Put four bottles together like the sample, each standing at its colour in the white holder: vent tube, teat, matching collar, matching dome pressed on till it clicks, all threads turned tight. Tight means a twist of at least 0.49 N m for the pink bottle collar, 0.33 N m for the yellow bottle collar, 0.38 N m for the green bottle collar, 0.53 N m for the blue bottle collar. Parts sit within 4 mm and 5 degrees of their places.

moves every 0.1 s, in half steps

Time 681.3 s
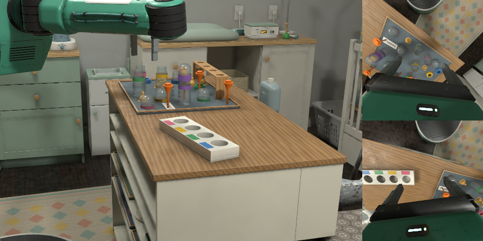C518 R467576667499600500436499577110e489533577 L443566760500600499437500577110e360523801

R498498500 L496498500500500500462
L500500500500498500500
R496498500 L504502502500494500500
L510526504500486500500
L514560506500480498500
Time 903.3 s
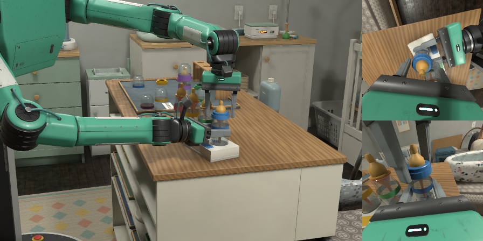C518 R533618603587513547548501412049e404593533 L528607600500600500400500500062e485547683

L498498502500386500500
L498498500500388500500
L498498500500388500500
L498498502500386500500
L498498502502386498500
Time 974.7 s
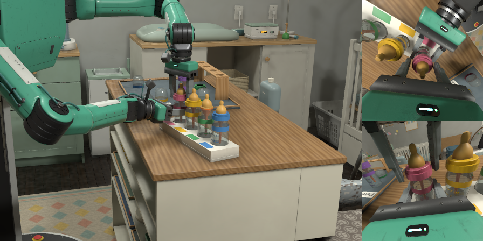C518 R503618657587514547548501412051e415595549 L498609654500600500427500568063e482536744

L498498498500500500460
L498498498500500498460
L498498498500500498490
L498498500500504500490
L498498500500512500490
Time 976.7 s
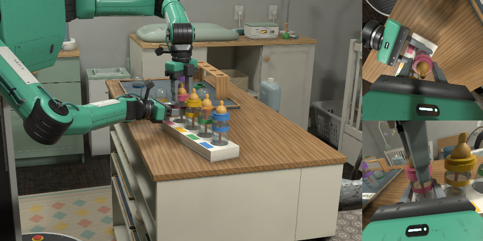C518 R503618657589514544544501410049e414596549 L498609654500600500569500572053e482535744

hold
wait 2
R498496504500490500515 L494498496498508500520
hold
L496498498500506500500
L498498500
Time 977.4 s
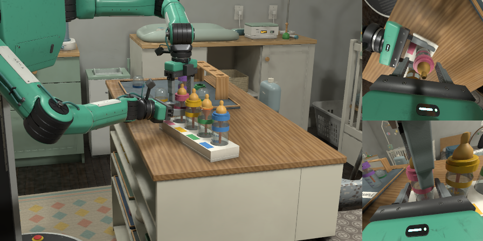C518 R503618657587514547548501412064e415595549 L498609654500600500571500570073e482535744

R488498494 L498486500
R474494486 L496466502
R454492476 L498440514498496498500e492470518
R438488468 L500420532496488496500
R432488458 L504424560494480492500
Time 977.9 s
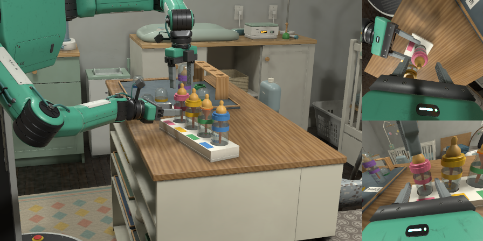C518 R493617652587514548548501412064e410594542 L499596658502600498568500574073e480530749

R438486450 L508450588492472490500
R464490440 L512474604492468488500
R500494430 L512486612492464486500
R528498424 L512492612492464486500
R538498424e484476462 L512492612492464486500
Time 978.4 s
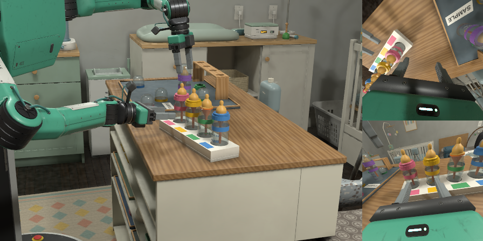C518 R491615635587514548548501412064e401591528 L502591686515599492543500590073e462530775

R538500424e484478466 L512492614494464484500
R536498426e482482470 L512492614496464484500
R536498426e480486474 L512492614498464484500
R536498428e482490478 L512490616498466484500
R532500436e484494484 L510490616498466484500
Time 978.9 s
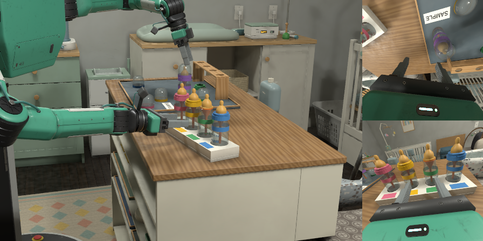C518 R502615616587514548548501412064e396587520 L506589716531595496512500599073e438533794

R522500452e488496490 L510490616500464482500
R512498472 L510496616500464482500
L510504616502464484500
L510520612504466484500
L510538604504468484500e448510514
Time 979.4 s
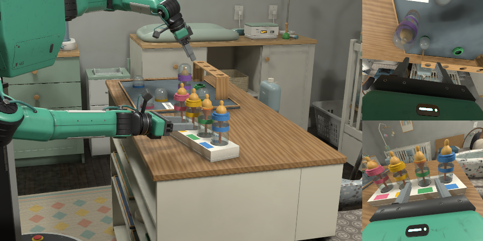C518 R504616611587514548548501412064e394586519 L509592746544589509480500598073e417535803

R498498498 L508556598504470486500e456510510
L508564592504472486500e470506506
L506570586506474488500e482500504
L504574586506474488500
L506572586506474488500
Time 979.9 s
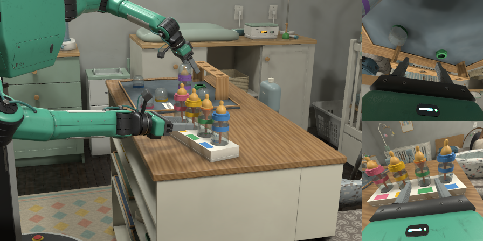C518 R504616611587514548548501412064e394586518 L511610770550583524456500590073e409536805

L506572586506474488500
L506570584506476488500
L504568580506476490500
L502556568506480492500
L502538548506486494500
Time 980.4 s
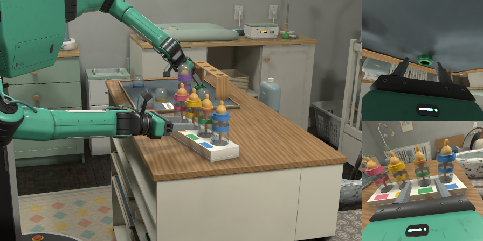C518 R504616611587514548548501412064e394586518 L513627789550578537440500580073e413536804

L500520528504490496500
hold
L496498500
hold
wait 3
L500496498
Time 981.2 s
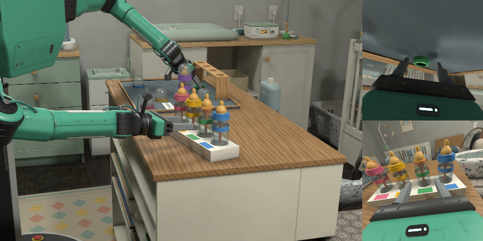C518 R504616611587514548548501412064e394586518 L513630793549577541436500577073e415536804

hold
hold
hold
L506504506
L516512514
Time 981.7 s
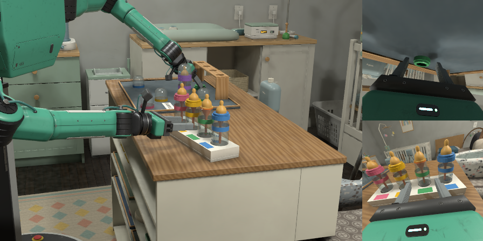C518 R504615611587514548548501412064e394586518 L515631794549577541436500577073e416536803

L522512518
L524508518
L520504518
L514502514
L508500508
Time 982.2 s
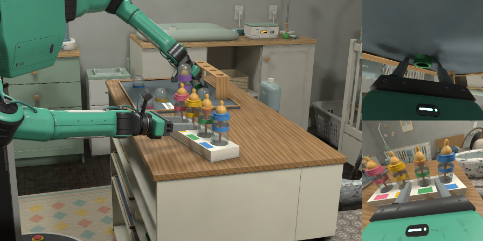C518 R504616611587514548548501412064e394586518 L520633799549577541436500577073e421536802

hold
hold
hold
L496496498500500500476
hold
hold
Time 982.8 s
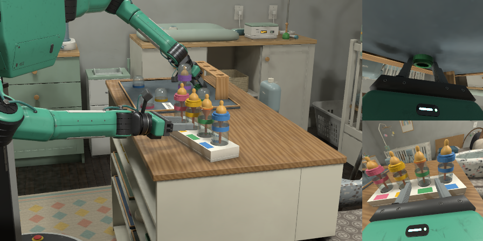C518 R504616611587514548548501412064e394586518 L520633799549577541437500577053e421536802

hold
R504500504
R518500510
R530502516500502500500 L496498498
R536502520 L496498498
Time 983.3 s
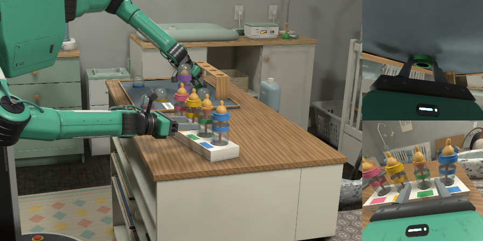C518 R509616614587514547548501412064e397586521 L520633799549577541437500577053e421536802

R536504520 L488494492
R538504520 L478490484
R536504520498502500500 L468480474
R536504520 L462468470
R534502518 L468448464e460502510
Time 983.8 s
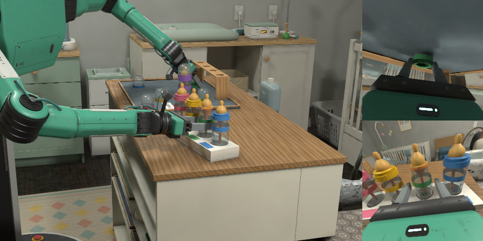C518 R519618619587514546547500412064e405587529 L514629793549577541437500577053e416536803

R530502516 L482426456500498500500e468506506
R520500510 L496418442500496500500
R508500504 L502424424500496498500
L502432410500496498500
L502434406500494500500
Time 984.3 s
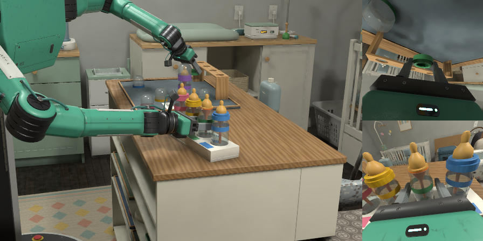C518 R523618621588514546547500412064e409588533 L513610775549577542434500575053e414536804

L500436408500494500500
L500438408500494500500
L502440406500494500500
L502440404500494500500
L502446402500494500500
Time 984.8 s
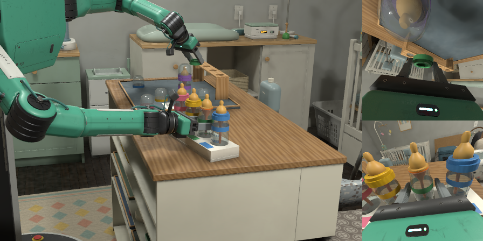C518 R523618621588514546547500412064e409588533 L514594751546577545430500572053e429535799

Re502502504 L502452398498494500500e586482454
L502462394498494500500
L502472392500494498500
L500486390500494500500
L502494388500494500500
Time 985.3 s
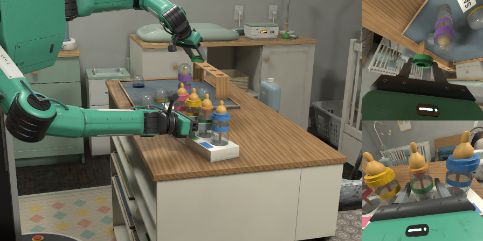C518 R523618621588514546547500412064e409588533 L515587726544577547427500568053e452531784

L502500388500494500500
L500502388500494500500e584490406
L500500388498494500500
L500498388498496500500e570480392
L500500388500496500500e564462384
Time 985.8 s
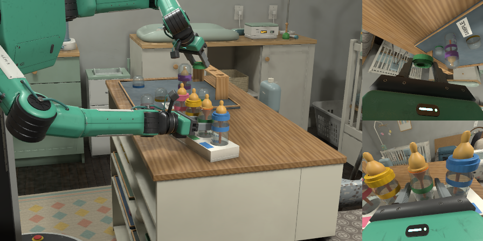C518 R523618621588514546547500412064e409588533 L516588694541577550423500564053e474528759

L502498386500494500500e556444376
L500498386498494500500e546446370
L500498388498494500500e534450374
L500500390498494500500e528476376
L500500390500494500500e520482376
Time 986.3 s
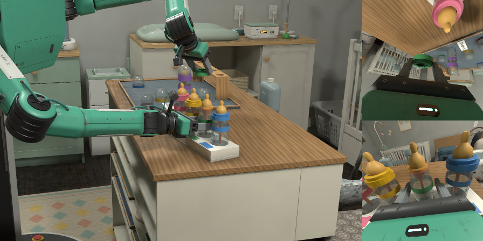C518 R523618621588514546547500412064e409588533 L517588665537577552419500558053e485516727

L500500390500496500500e512484376
L500500390500496498500e506494380
L500500390498494500500
L500500390498494500500
L500502394500494500500e486508384
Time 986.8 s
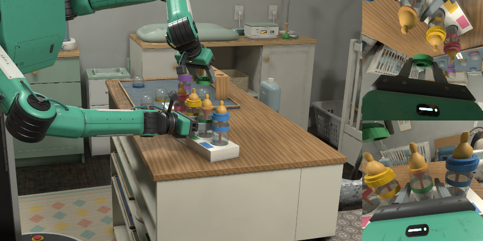C518 R523618621588514546547500412064e409588533 L518589636534577554416500554053e486516697

L500502398500496500500e478500382
R498496500 L500498414498496500500e478504404
L498498440
L498500468
L500498490500500498500
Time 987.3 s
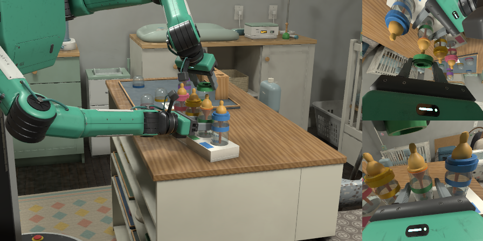C518 R523618621588514546547500412064e409588533 L519589619533577555414500552053e482516676

hold
hold
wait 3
R498498504 L498500504
hold
hold
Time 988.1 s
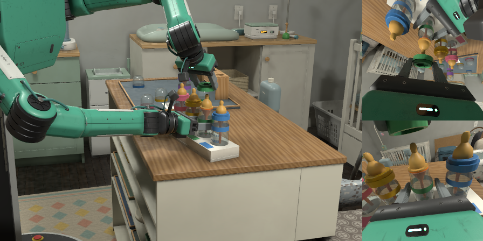C518 R523618621588514546547500412064e409588533 L519589619533577555414500551053e482516676

hold
L498518504
L500538504
L502552502
L502552500
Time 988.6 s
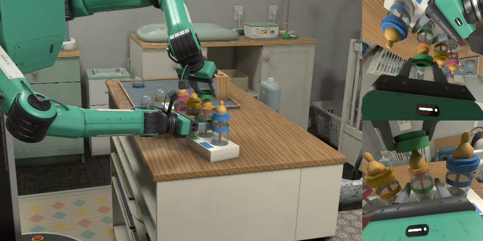C518 R523618621588514546547500412064e409588533 L519595620533577555414500551053e482520675

L498544502500500500500
L498528502
L496518502
L498514502
L498510502
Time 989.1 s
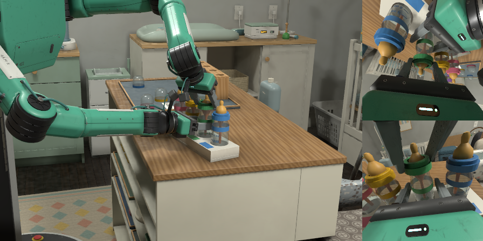C518 R523618621588514546547500412064e409588533 L519604620534576555414501551053e482525673

hold
hold
hold
L498500504500500500513
hold
L498500502
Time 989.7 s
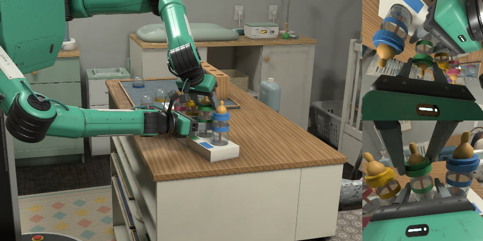C518 R523618621588514546547500412064e409588533 L519605620533577555414500551053e482526674

hold
hold
hold
hold
L498498502494500502500
L498498502488500506500
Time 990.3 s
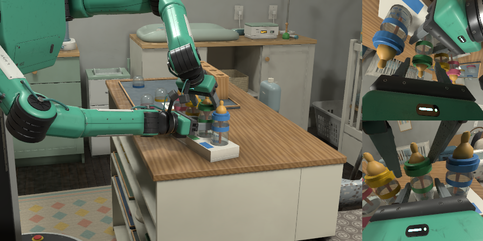C518 R523618621588514546547500412064e409588533 L519605620532578554414500551066e483526674

L498498502482500510500
L498498502476500514500
L498500502472500518500
L498500502470500518500
L498502500470500518500
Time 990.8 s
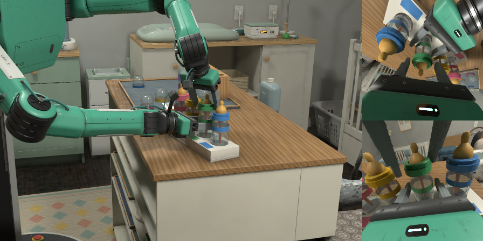C518 R523618621588514546547500412064e409588533 L519605620521591536414500551066e486526686

L498500500470500518500
L496500500470500518500
L496500500470500518500
L498502500472500516500
L498502500474500514500
